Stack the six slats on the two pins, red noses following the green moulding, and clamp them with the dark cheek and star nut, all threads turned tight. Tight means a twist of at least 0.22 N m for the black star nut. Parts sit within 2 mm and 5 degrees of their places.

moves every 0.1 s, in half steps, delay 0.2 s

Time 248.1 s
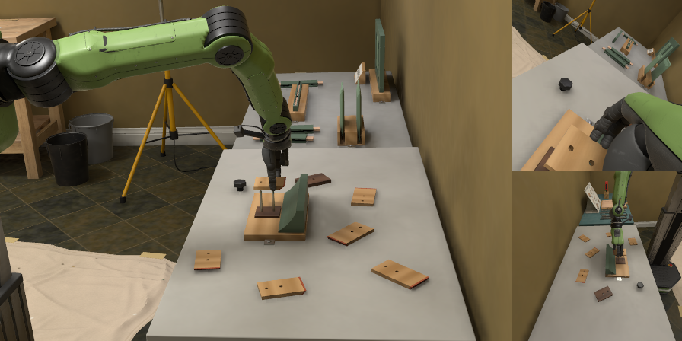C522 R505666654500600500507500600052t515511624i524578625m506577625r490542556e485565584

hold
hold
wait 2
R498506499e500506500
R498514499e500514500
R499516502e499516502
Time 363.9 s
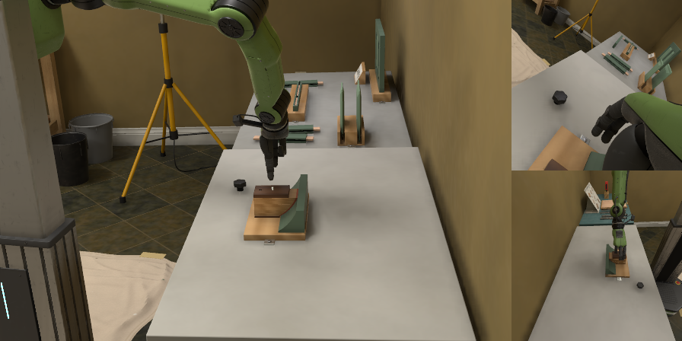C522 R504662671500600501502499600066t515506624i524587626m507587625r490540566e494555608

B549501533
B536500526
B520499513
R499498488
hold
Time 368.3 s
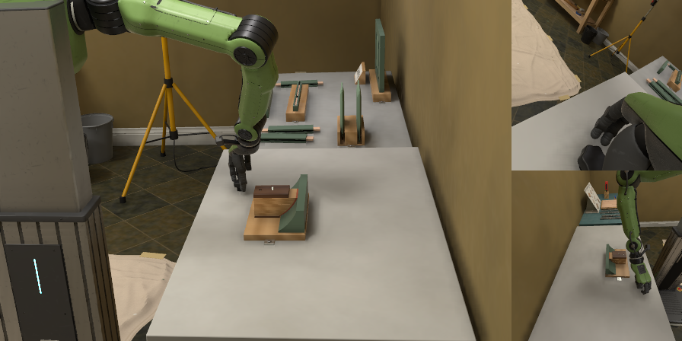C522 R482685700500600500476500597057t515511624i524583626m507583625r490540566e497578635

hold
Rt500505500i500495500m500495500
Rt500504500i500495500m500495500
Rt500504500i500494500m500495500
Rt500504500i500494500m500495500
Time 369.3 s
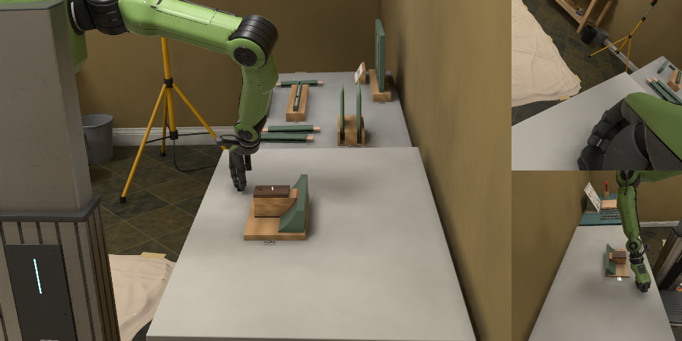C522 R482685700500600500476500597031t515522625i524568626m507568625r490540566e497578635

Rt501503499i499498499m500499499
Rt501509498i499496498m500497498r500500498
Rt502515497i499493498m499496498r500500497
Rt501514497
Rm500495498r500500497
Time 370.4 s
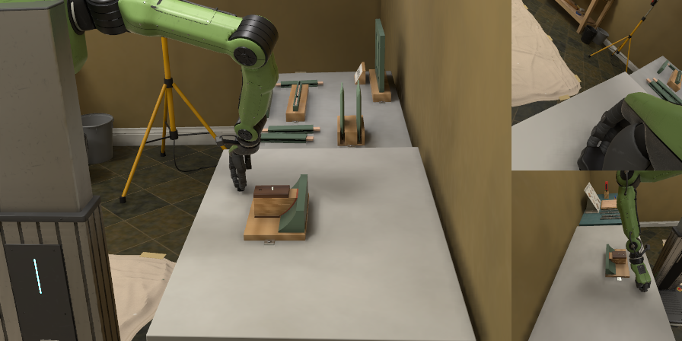C522 R482685700500600500476500597028t515524624i524566625m506566625r490540559e497578635

R500482500e500482500
R500466500e500466500
R500452500r500501499e502454505
R498442499e506444511
R498440499e507444512
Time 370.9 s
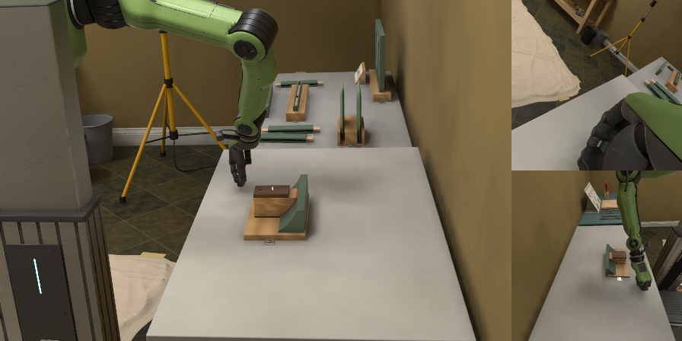C522 R482679700500600500476500597028t515524624i524566625m506566625r490542556e497572636

R499444497e503448508
R502448496e502454501
R500446496e501452503
R500446496e501452503
R500450496e497456496
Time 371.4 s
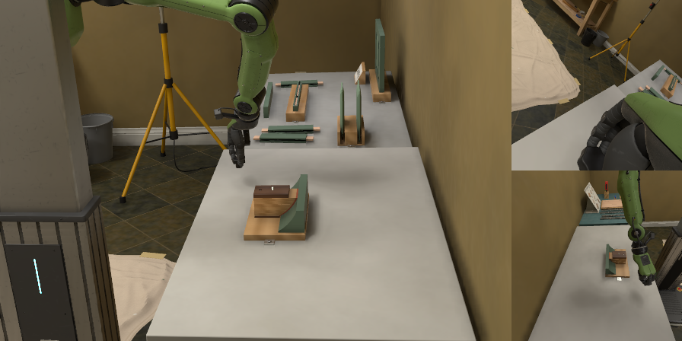C522 R482666700499600499476501597028t515524624i524566625m506566625r490542556e498558637

R500462496e493468486
hold
R500494500
hold
hold
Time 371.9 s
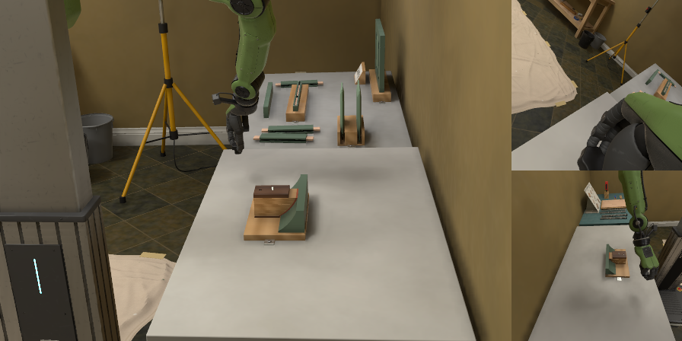C522 R482659700500600500476500597028t515524624i524566625m506566625r490542556e497551635

hold
hold
B500500494
B500500481
R501500498 B500500463
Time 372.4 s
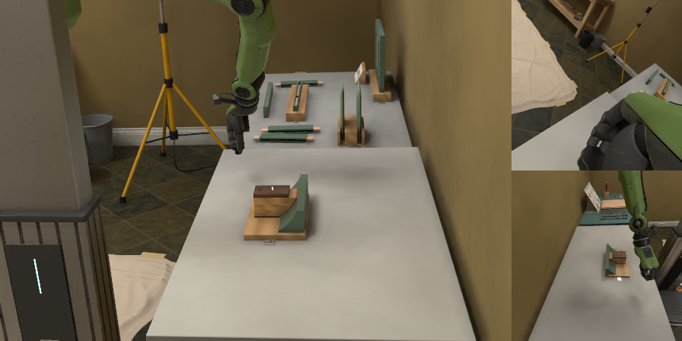C522 R482659700500600500476500597028t515524624i524566625m506566625r490542556e497551635

B500500448
R500500496 B500500437
B500500430
R499500497 B500500426
B500500427
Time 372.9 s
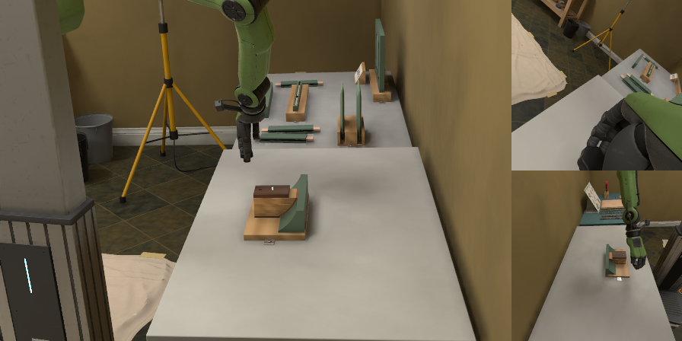C522 R490659678500600500495500600028t515524624i524566625m506566625r490542556e492551613

B500500432
B500500442
R499498502 B500500455
B500500470
B500500486
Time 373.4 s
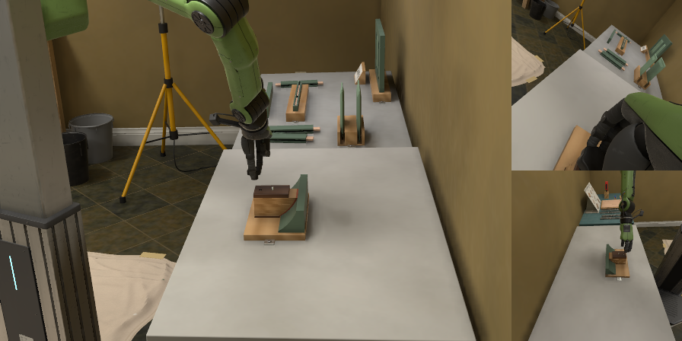C522 R493659651500600500517500598028t515524624i524566625m506566625r490542556e480552587

R500498504
hold
hold
hold
Rt500513497m500495498r500501500
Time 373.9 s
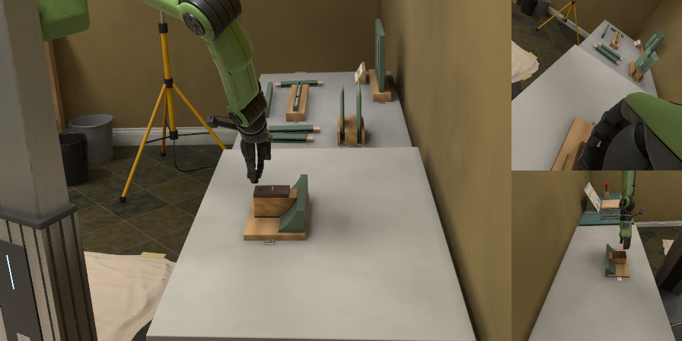C522 R493659649500600500520500598028t515524624i524566625m506566625r490542556e479551584

hold
hold
R543484518500508500500
R579472530500514500500
R565476526
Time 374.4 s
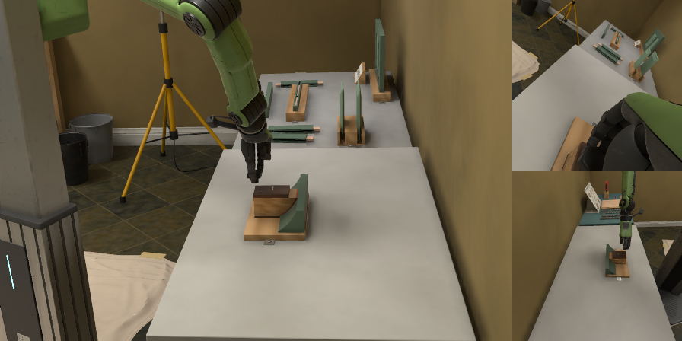C522 R496658650500600500522500598028t514524624i524566625m506566625r490543556e481551586

R525492512500504500500
R501498503
hold
hold
R500510500e498510499
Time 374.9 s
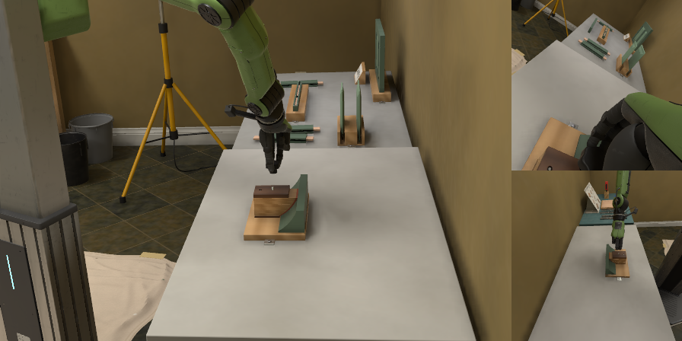C522 R504655653500600500526500597028t514524624i524566625m506567625r490543556e485548590

R501526503e498526499
R500538500e500538500
R500538500e500538500
R500526500e500526500
R499510502
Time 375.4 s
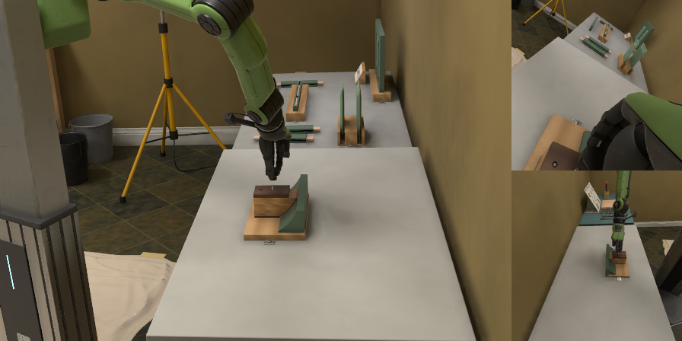C522 R504661653500600500526500597028t514524624i524566625m506567625r490543556e484554590

hold
Rt502514497
hold
hold
R498500499
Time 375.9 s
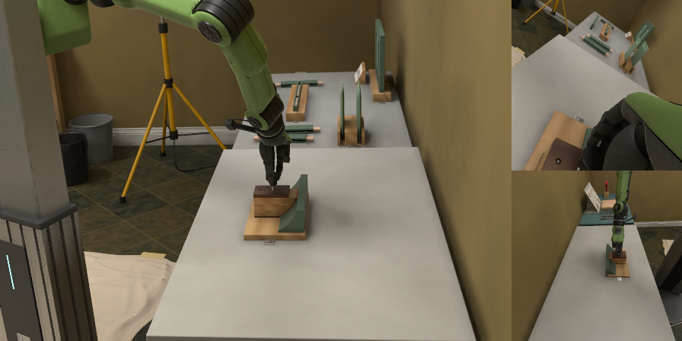C522 R504663653500600500526500597028t514524624i524566625m506566625r490543556e485556590

R496502500
hold
R497500501
hold
hold
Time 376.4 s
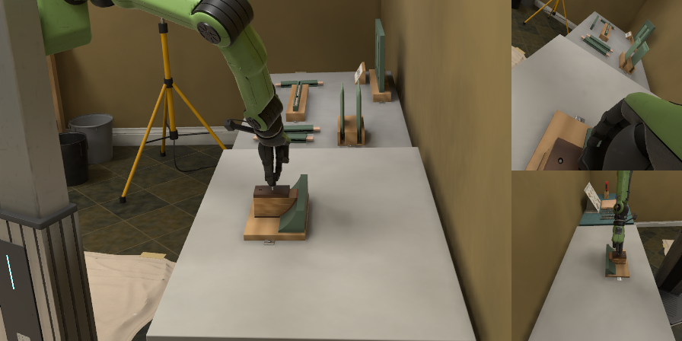C522 R504663653500600500526500597028t515524624i524566625m506566625r490543556e484556589

hold
hold
R502498501
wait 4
R499500502
R499506502e500506500
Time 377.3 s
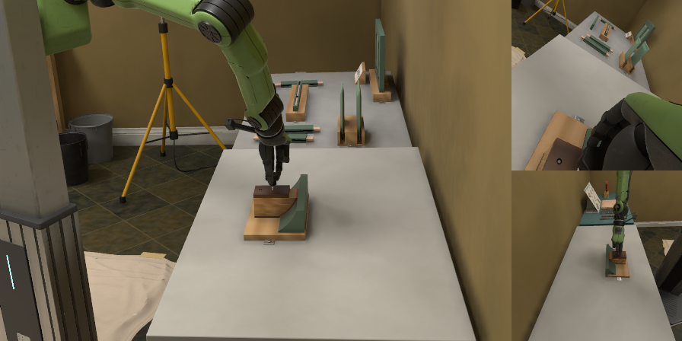C522 R504663653500600500526500597028t515524624i524566625m506566625r490543556e485556590

R499514502e500514500
R500516500e500516500
hold
hold
hold
hold
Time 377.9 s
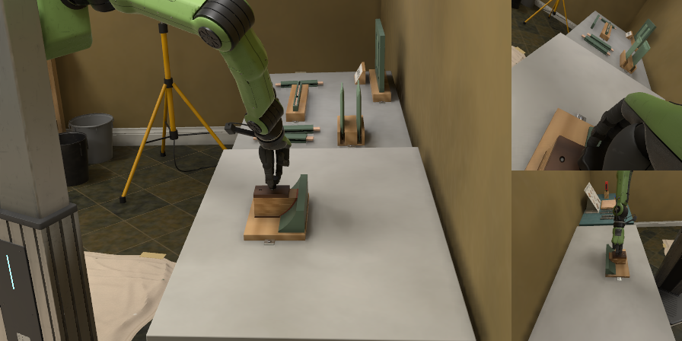C522 R504665654500600500526500597027t515524624i524566625m506566625r490543556e485558590

R502502501495528502500
R503502499492556503500
R503502499496584500500
R502502496502600496500
R500500496505608494500t503515496m500495499
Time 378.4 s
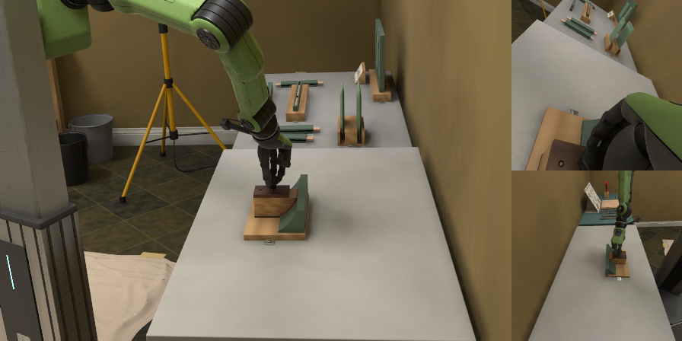C522 R504665654498600497557504582027t514523624i524566625m506566624r490543556e482561588

R500502496506610492500
R499502497503610495500
R500502500501608498500
R502502501499608502500
R503502499500610504500
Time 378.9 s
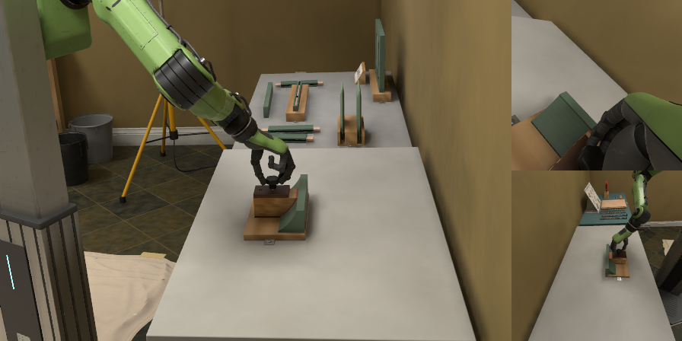C522 R504665653502600501600498500027t516524624i524567625m507567625r490543556e460591585

R503502499500604504500
R501502498499592502500
R500500500498558499500
hold
hold
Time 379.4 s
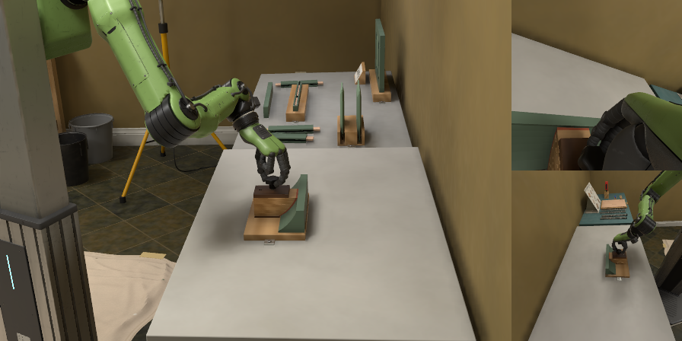C522 R504665653501600500569500428027t515524624i524567625m507567625r490543556e455611604

R501502498
Rt502510498i499493498m499495498
Rt500504500i500498500m500498500
R500502500500498500500t500499500i500501500m500501500
R500502500500494500500t500498500i500503500m500503500
R501502498500484500500t500498500i500504500m500504500
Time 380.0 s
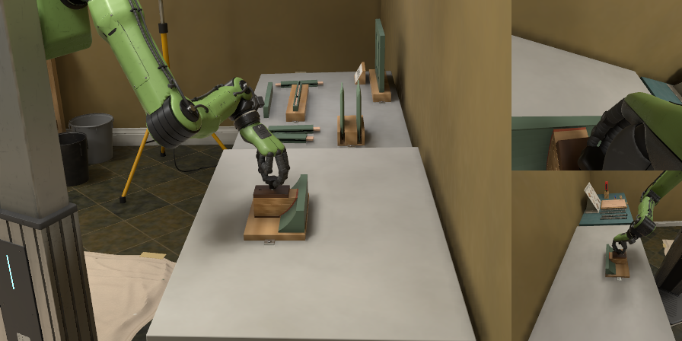C522 R504665653501600500568499427029t515523624i524567625m506567625r490543556e455611604

R503502499500456500500t500498500
R502500501500426500500
R500500500499402497500
R498500499500388496500
R497500501501382498500
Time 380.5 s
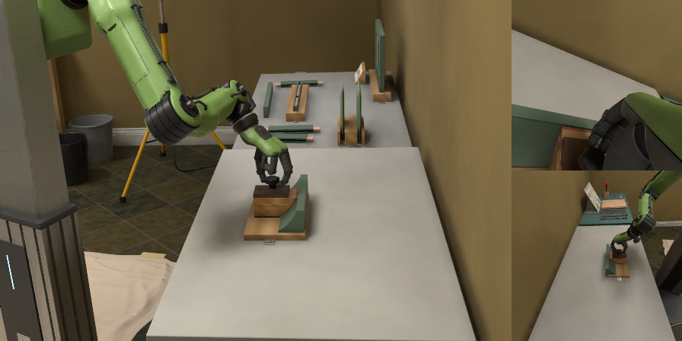C522 R505665653500600500591499458036t515520624i524571625m506571625r490543556e456601592

R498500504500382500500
R500500504497382505500t500502500i500502500m500502500r500498504
R500500504494384508500r500497506
R500500504496390509500r500497507
R499498502500402504500i499500500r500499506
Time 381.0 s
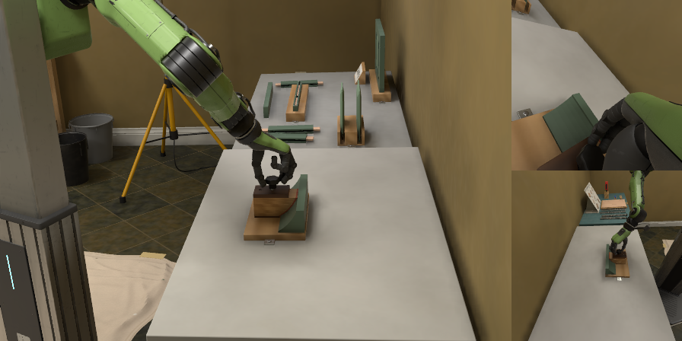C522 R505666653501600499582500557036t515520624i524572626m507572625r490542558e476567584

R498496499504426500500
R496496498508450497500
R497498496505474498500
Rr500500501
hold
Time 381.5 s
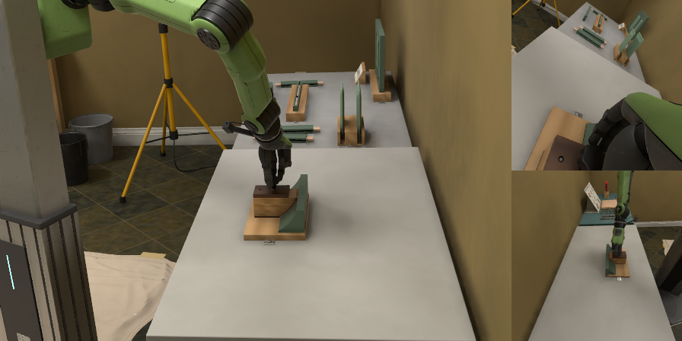C522 R504665653501600500527499596036t515521624i523572625m507573625r490540565e484559589

R501500503
Rt500504500i500495500m500496500
Rm500495500
Rt500504500i500495500m500495500
Rt500499500i500499500m500495500
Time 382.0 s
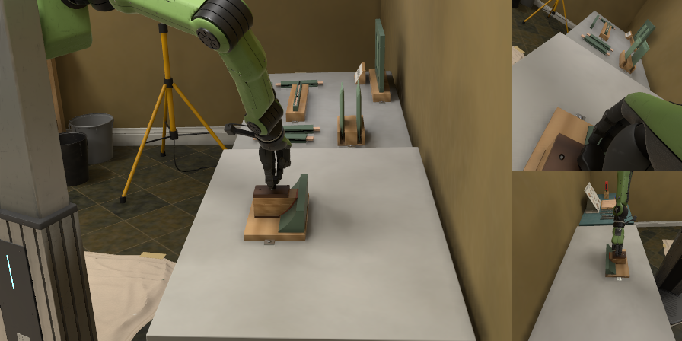C522 R504665653501600500526499596032t515523624i523570626m507571625r490540566e484559589

Rt500499500i500498500m500499500
Rt500506499i500496499m500498499r500500499
Rt501512497i500494498m500496498r500500497
Rt501511498
R497502501500504500500i499494498m499495498r500500497
R499502502495526502500i499493499r500500497
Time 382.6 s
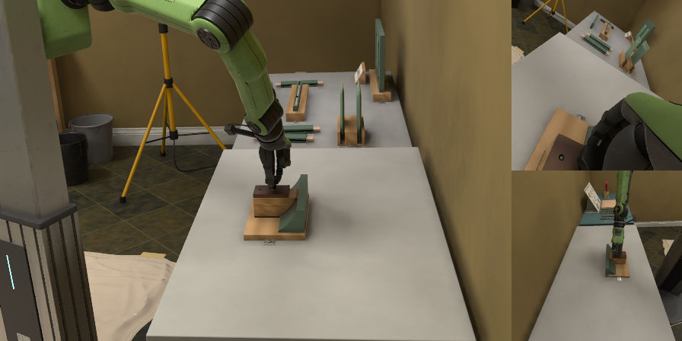C522 R504665653501600500526499596028t515525624i524568625m507567625r490540564e484559589

R501502503491554505500
R501502503496582503500t502511498m500495499r500500497
R500500500502600496500t502511498m500496499r500501497
R498500495505608494500t503513497
R498500495506608492500t504515497m500496499r500501497
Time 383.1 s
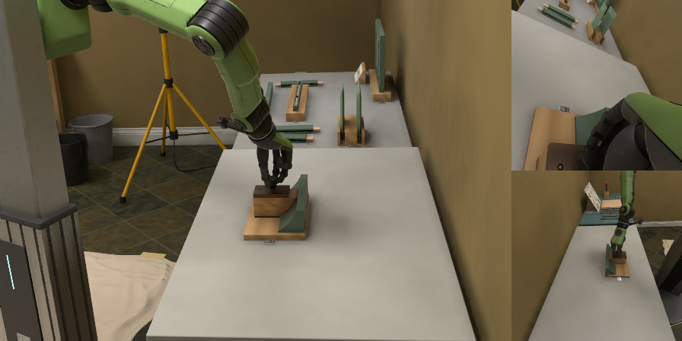C522 R504665653499600498572502569027t513524624i524566625m506566625r490540559e479565585

R500502500503608495500i498493498m500495498r500501498
R501502503501608498500t502514497i498492498
R503500504499608502500r500501499
R504500502500608504500r500501499
R504500500501602503500
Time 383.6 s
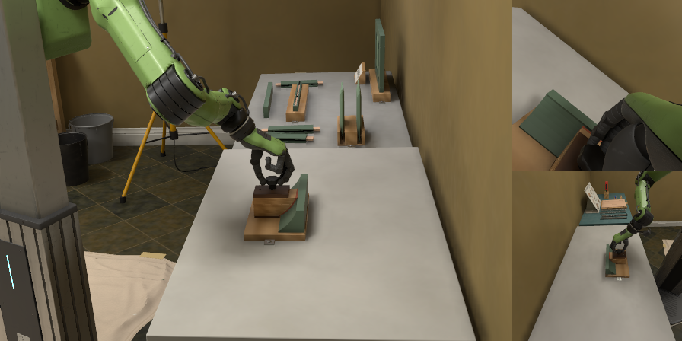C522 R504665653501600500598499480027t514525624i524567626m506566625r490542556e457598589

R504500500499590502500
R503500499498556499500
R503500499498522499500
hold
hold
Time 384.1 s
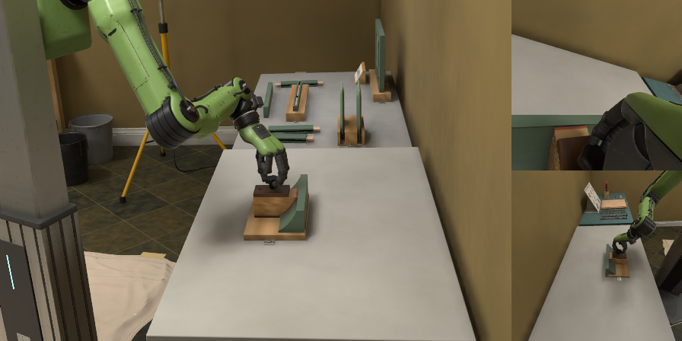C522 R504665653501600500568500427027t514525624i524567626m506566625r490543556e454611605

Rt504511498m500496499
Rt502506499i499496499m500498500
R502502501500498500500t500501500i500499500m500499500
R503502499500496500500t500499500i500501500m500501500
R503500499500492500500t500498500i500503500m500503500
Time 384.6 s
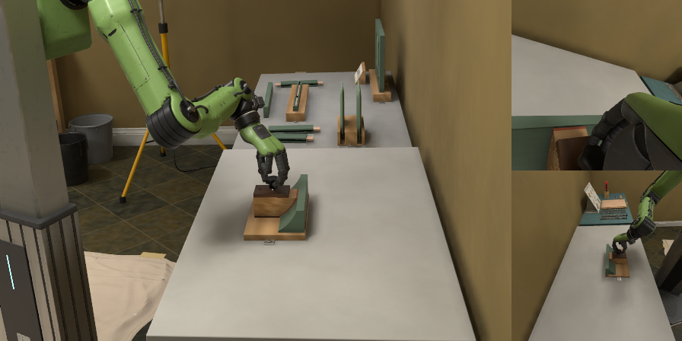C522 R504665653500600500568500427028t513524624i524568626m506567625r490543556e455611605

R503500499500478500500t500497500i500504500m500504500
R503500499500448500500
R501500498500418500500t501498500
R498500499499396497500
R498500499500384496500
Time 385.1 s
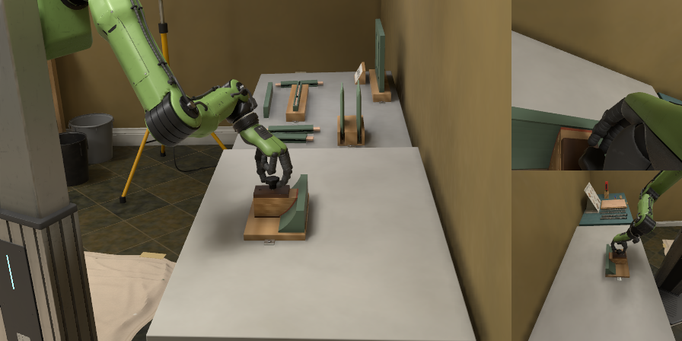C522 R505665653501600500589499455036t513520624i524572626m506571625r490543556e455605595

R499500502501382498500
R498500504501382503500t500501500i500501500r500499503
R498502504497382507500t501501500m500501500r500499505
R498502504494386508500r500497506
R498500504497394505500m501501500r500498506
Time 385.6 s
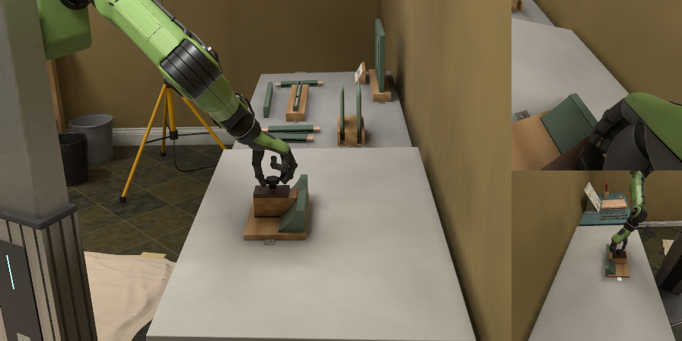C522 R504666653501600499584500554037t514520624i524573626m506571625r490542558e473571583

R497498501503408504500r500499505
R499496497505432498500
R499498497506458496500r500500502
R499498497504480497500r500500501
hold
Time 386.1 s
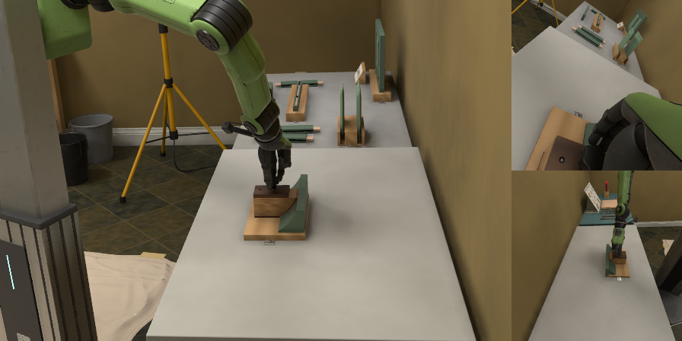C522 R504665653501600500529500596037t515521624i524573626m507572625r490540565e484559589

hold
hold
hold
Rt500505500i500493499m500495500
hold
Rt500505500i500494500m500495500
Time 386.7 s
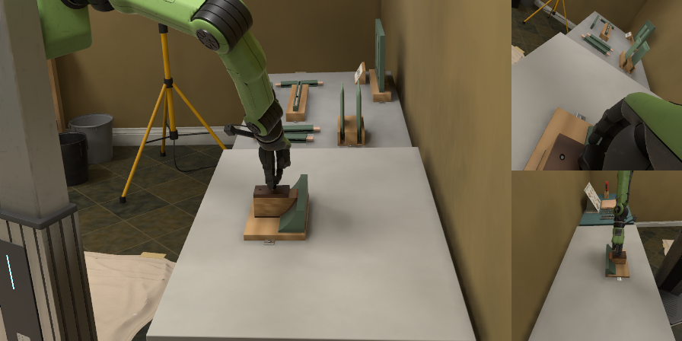C522 R504665653501600501526499597037t515521624i524573626m507572625r490540566e484559589

Rt501500500i500499500m499500500
Rt501505499i499498499m500498499
Rt501511497i499495498m500496498r500500497
Rt501515496i499493498m500493497
Rm500494498r500500497
R499500502499510502500t501511498r500500497
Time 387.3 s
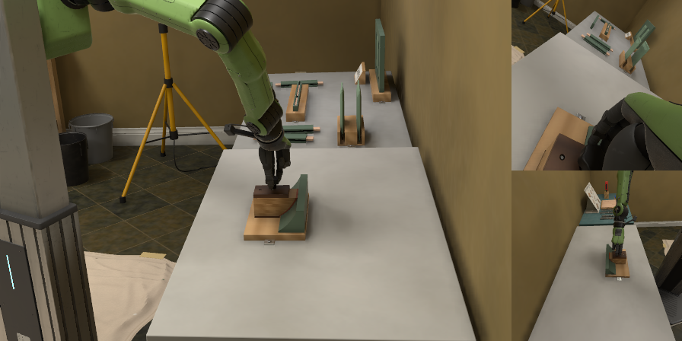C522 R504665653501600501526499597028t515525624i524568625m507568625r490540564e484559589

R501500503494536504500t501508498i499494499m500496499
R501500503494564504500r500500497
R501502503497588501500i499495499r500501497
R498500499504602497500t502511498
R499500497505608494500t502513497r500501498
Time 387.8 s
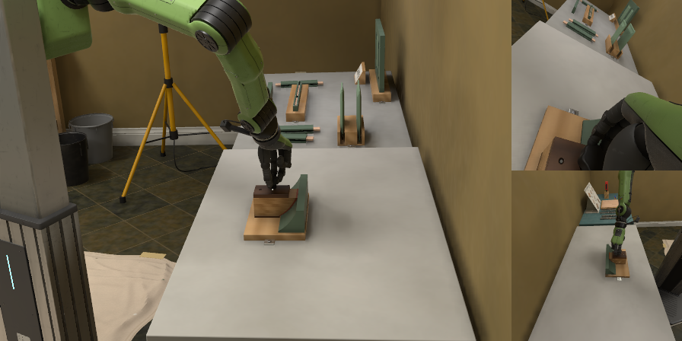C522 R504666653498600498555503584028t514524624i524567625m507567625r490540560e480563586

R499500497503608493500t503515497i499495499m499496499r500501498
R500502500502608496500i499494499m499495499
R501502503500608500500r500501499
R504500502498608504500i499493498m500494498r500501499
R504500500498606504500t502513497
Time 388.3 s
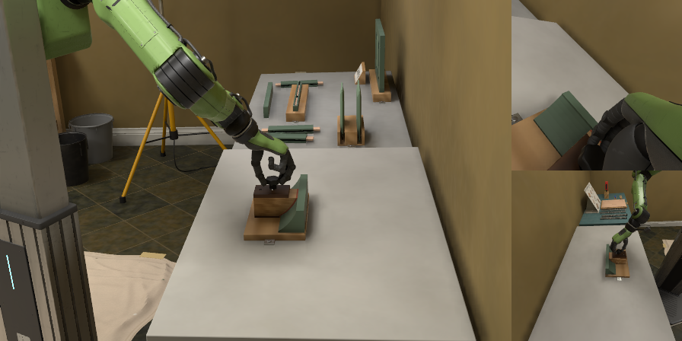C522 R504666653502600501600498503027t515525624i524568625m506567625r490542557e459594586

R504500500499600502500
R503500499498582499500
R503500499498546499500
R503500499
hold
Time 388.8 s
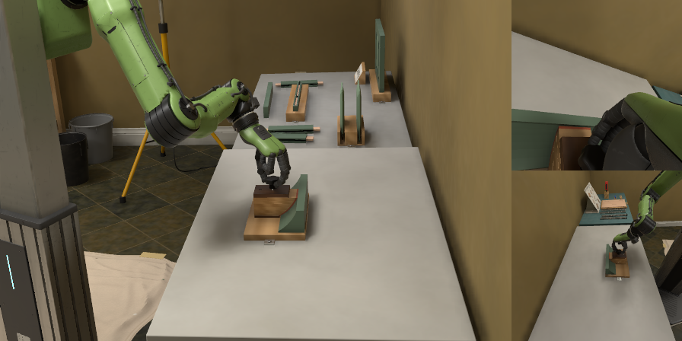C522 R504666653500600500570500428027t514525624i523568625m506567625r490543556e454611605

Rt502512498m500495499
Rt502509498i500495499m500497499
Rt502508498i500496499
Rt501504500i500498500m500499500
R502500501500498500500t500499500i500501500m500501500
R502500501500494500500t500499500i500502500m500502500
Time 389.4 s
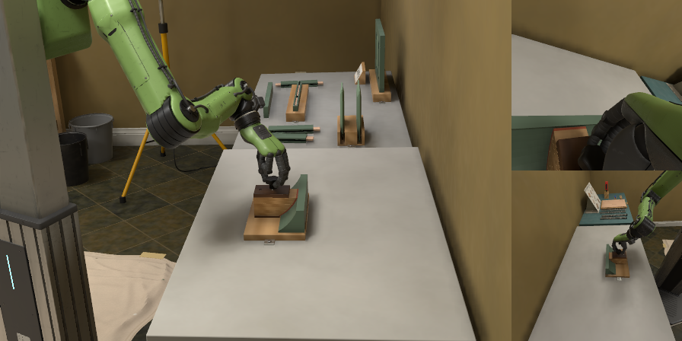C522 R504665653500600500568500427028t514524624i524568625m506567625r490543556e454611605

R500502500500488500500t500498500i500503500m500503500
R501500498500462500500
R501500498500432500500
R501500498499404497500t500499500
R498500499500390496500
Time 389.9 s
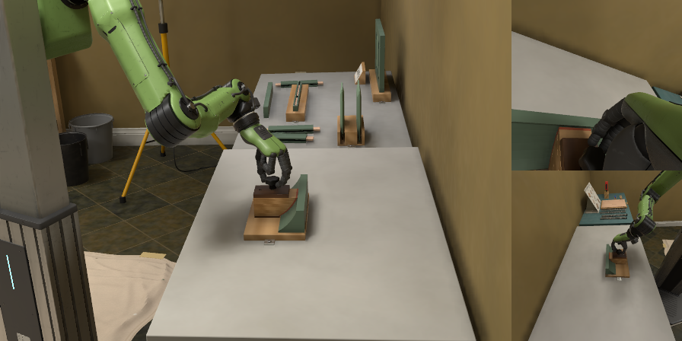C522 R504666653500600500585500447034t514521624i524571625m506571625r490543556e455606598

R498500499500384496500t500500499
R499500502500382500500t500501499
R500502504498382504500m500501500
R500502504496384509500t500501500
R498502504496390509500i500501500r500499503
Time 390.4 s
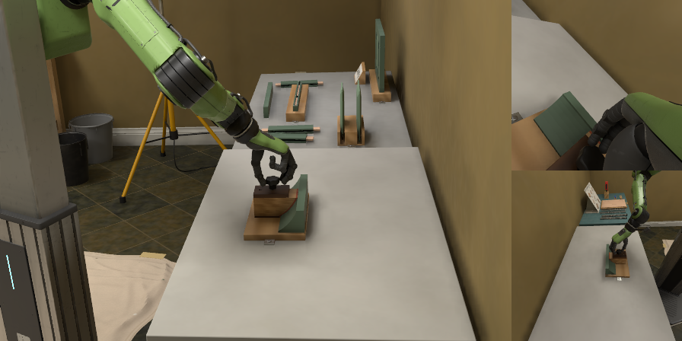C522 R505666653502600499589499545035t514521624i524571625m506571625r490543556e470576582

R497500501499398506500
R498498499504420500500m500501500r500499505
R499496497506444496500t501500501r500499505
R499496497506470496500r500499505
Rr500499504
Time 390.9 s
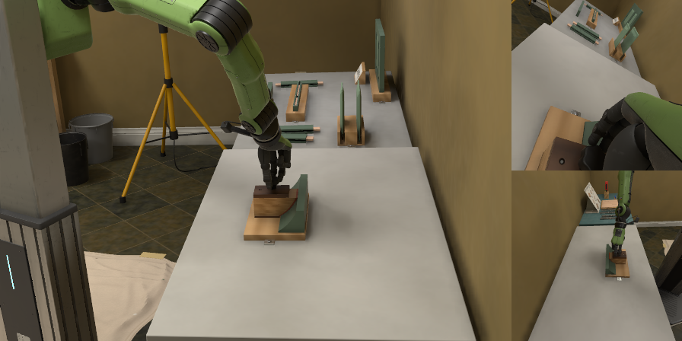C522 R504666653500600500531500595036t514521624i524572625m506572625r490541561e483559589

R500500500r500499503
Ri500501500
hold
hold
Rt500506500i500495500m500495500
hold
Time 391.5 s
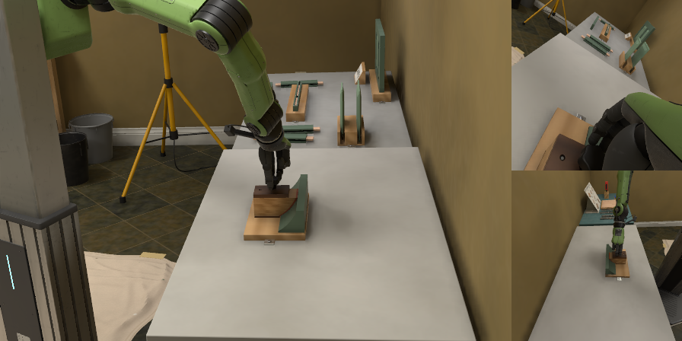C522 R504666653501600501526499597036t515521625i524573625m506572625r490540566e483559589

Rt500506500i500495500m500495500
Rt500501499i500499500m500495500
Rt500507498i499498499m500498499
Rt501513497i499495499m500496498r500501498
Rt502518495i499493498m500494497r500500497
Rt502516496
R501500503497510501500t501515496r500500497
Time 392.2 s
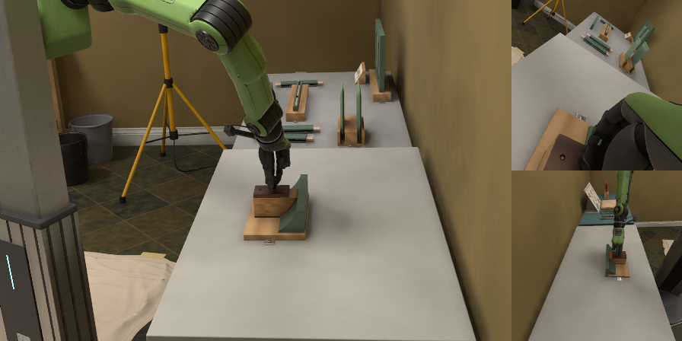C522 R504666653501600501526499597028t515525624i524569625m506568625r490540565e483559588

R501500503494536504500r500500497
R501500503493564506500
R502500501497588501500r500500497
R501500498502604496500
R499500497505608494500
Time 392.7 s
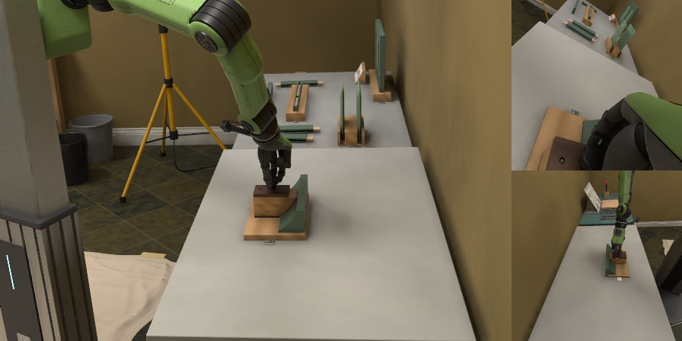C522 R504666653498600498555503584027t514526624i524568625m506568625r490540560e480563586

R499500497503608493500t502516496r500501498
R500500500500608496500
R501500503497608501500
R504500502498608504500r500501499
R504500500500606504500
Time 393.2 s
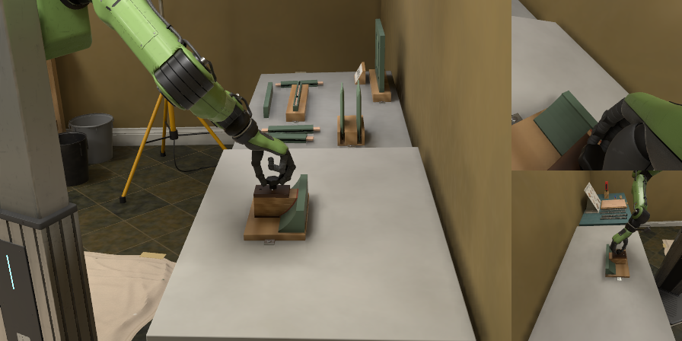C522 R504666653502600501600498503027t514526624i524568625m506568625r490541557e458594586

R505500498499602502500t504515497r500501499
R504500497498582499500
R504500497498544499500
R504500497498514499500
hold
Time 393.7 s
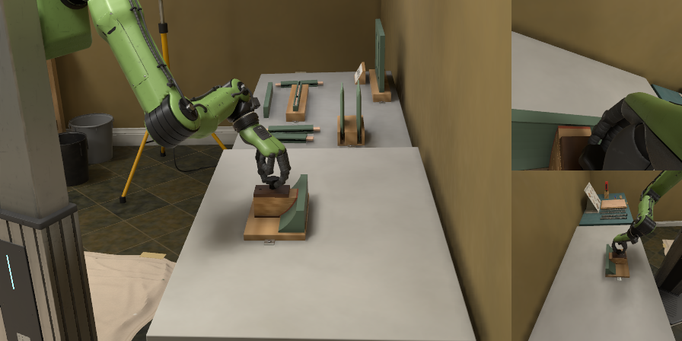C522 R504666653500600500569500427027t514526624i524568625m506568625r490542556e454611605

hold
hold
Rt503513497i499494499r500501500
R503500499500496500500t501505499i500498500m500498500
R503500499500492500500t500499500i500501500m500501500r500499500
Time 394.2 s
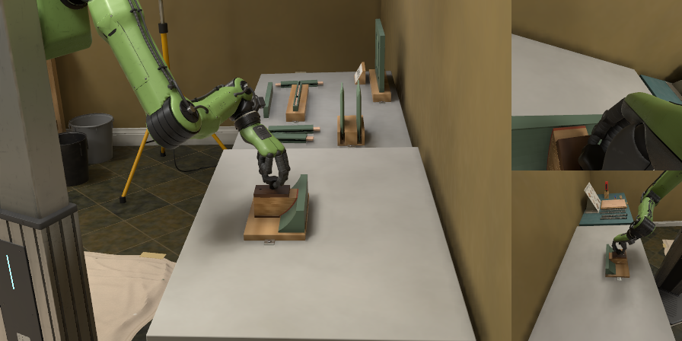C522 R504666653500600500567500426027t515526625i524568625m506568625r490543556e454611605

R503500499500484500500t500498500i500502500m500502500r500499500
R503500499500458500500t500497500i500503500m500503500
R501500498500426500500i500503500m500504500
R499500497499400497500i500501500m500502500
R498500499500386496500
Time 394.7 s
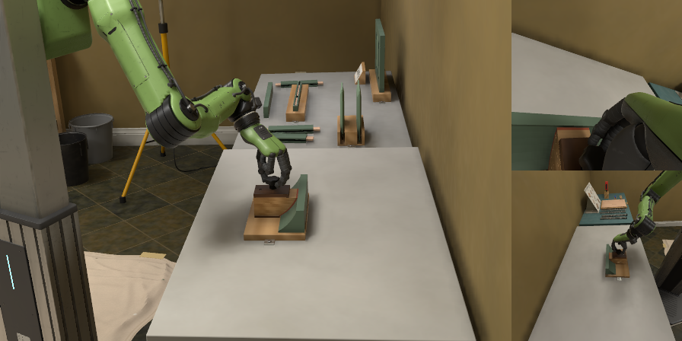C522 R504666653500600500582500442034t515522625i524571625m506570625r490542556e455606597

R498500499500382496500t499500500
R499502502500382500500
R501502503497382505500
R498500504496384509500
R498500504497390507500r500499504
